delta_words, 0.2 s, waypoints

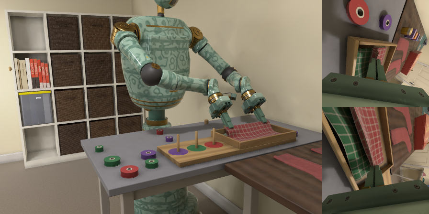R 282 303 1075, 29 72 -63, 31 -69 -65, 2. L 457 307 1165, 29 74 -61, 32 -68 -66, 2. Base. Camera 1155, 0 20 98, 100 2 0

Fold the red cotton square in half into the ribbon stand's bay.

R left 3 down 11 away 7 tipnear 1 close 2 L left 2 down 9 away 6 tipnear 1 tipright 1 close 2 B500500500
